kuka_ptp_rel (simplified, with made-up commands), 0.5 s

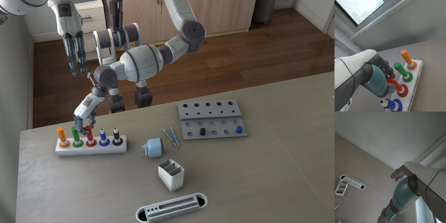R joints 100 55 -58 100 -115 96 -134, 731 -338 1367, 0 0 -100, 99 -17 0, 119, tips 21 -14 152, 30 130 154, 6 130 155. L joints 76 4 -91 88 43 -51 32, 574 -351 890, 5 -5 -100, -48 88 -7, 15, tips 22 -39 154, 34 -74 154, 9 -76 155. Torso joints 544. Camera 1579 -429 1932, -64 30 -70, 41 91 1

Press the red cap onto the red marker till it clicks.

R: PTP_REL {A1 0.00, A2 -0.04, A3 0.01, A4 -0.36, A5 -0.01, A6 -0.16, A7 -0.25}
L: PTP_REL {A1 -0.50, A2 -0.31, A3 -1.16, A4 -1.58, A5 -0.46, A6 1.68, A7 0.03}
L: GRIP(0.6)
L: SET_thumb({thumb_x 0.1, thumb_y -6.8, thumb_z -2.9})
L: SET_index({index_x -0.7, index_y 2.5, index_z -0.1})
L: SET_middle({middle_x -0.2, middle_y 3.3, middle_z -1.1})
